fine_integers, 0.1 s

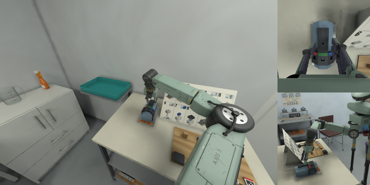R 799 152 926, 33 0 -95, -1 -100 0, 47. Base. Camera 239 33 1360, 79 31 -53, 37 -93 0
79899,15183,92617,-30972,114,-5198,4749,0,0,0

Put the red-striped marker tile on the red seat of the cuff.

78743,12839,94209,-30978,-364,-5071,4750,4,-4,-1
